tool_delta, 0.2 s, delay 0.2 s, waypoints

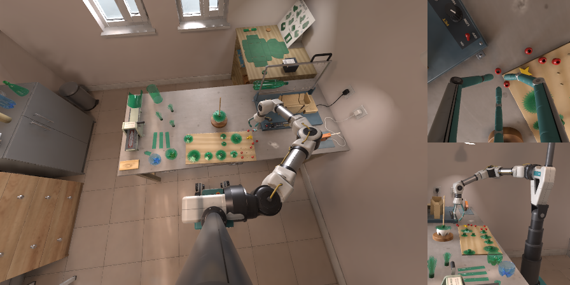R 335 1093 575, -1 100 0, -81 -1 -59, 30, tips 0 -21 200, 18 11 199, -18 11 199. Base. Camera 1155, 0 93 37, 100 1 0

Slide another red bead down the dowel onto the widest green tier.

R508493511500500500501t500500500i499499500m500499500 B500500500
